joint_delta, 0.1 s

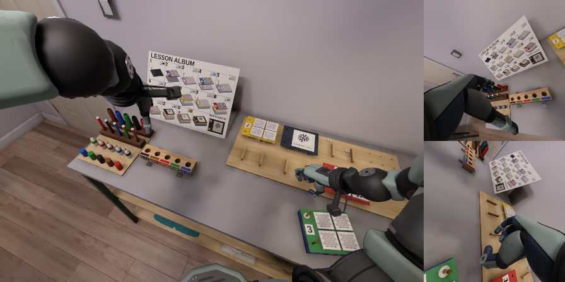R joints 151 29 -53 141 -44 11 -77, 322 -355 914, 0 0 -100, 96 26 0, 19, tips 14 18 90, 14 62 91, 5 37 62, -8 33 55. L joints 158 13 53 109 53 -19 3, 475 58 1153, 0 0 -100, -100 0 0, 81, tips 13 10 103, 18 -89 104, 3 -89 105, -11 -90 102. Torso joints 730. Base. Camera 126 -20 1458, 62 -13 -77, -21 -98 0

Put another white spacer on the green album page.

R500497502502501502502499t500501500i500500500m500500500r500500500 L499503498500499501498500 B494486530
